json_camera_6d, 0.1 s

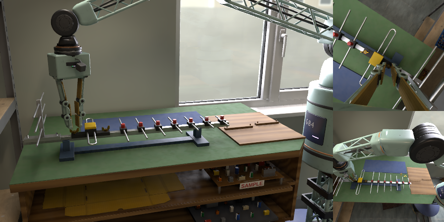R -331 36 1147, -1 96 29, -78 18 -60, 22. Base. Camera 1293, 0 -96 -29
{"arm": {"position": [-0.331, 0.036, 1.147], "rotation": [0.624, 0.233, -0.746, -0.781, 0.176, -0.599], "gripper": 0.022}, "base": [0.000, 0.000, 0.000]}

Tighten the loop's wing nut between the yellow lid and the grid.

{"arm": {"position": [-0.331, 0.036, 1.148], "rotation": [0.862, 0.153, -0.483, -0.507, 0.247, -0.826], "gripper": 0.022}, "base": [0.000, 0.000, 0.000]}
